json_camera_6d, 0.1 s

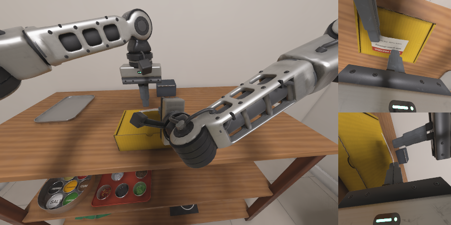R -23 -6 385, -30 -27 92, 4 -96 -27, 0. L -79 -34 401, 0 84 55, -100 5 -8, 0. Base. Head -5 33. Camera 325, 0 -83 -55
{"right": {"position": [-0.023, -0.006, 0.385], "rotation": [-0.955, 0.042, -0.295, 0.040, -0.963, -0.268], "gripper": 0.000}, "left": {"position": [-0.079, -0.034, 0.401], "rotation": [0.093, 0.547, -0.832, -0.996, 0.052, -0.076], "gripper": 0.000}, "base": [0.000, 0.000, 0.000], "head": [-0.083, 0.584]}

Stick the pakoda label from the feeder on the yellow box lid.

{"right": {"position": [-0.028, 0.012, 0.391], "rotation": [-0.958, 0.058, -0.282, -0.011, -0.987, -0.163], "gripper": 0.000}, "left": {"position": [-0.047, -0.031, 0.409], "rotation": [0.092, 0.550, -0.830, -0.996, 0.053, -0.075], "gripper": 0.000}, "base": [0.000, 0.000, 0.000], "head": [-0.082, 0.584]}
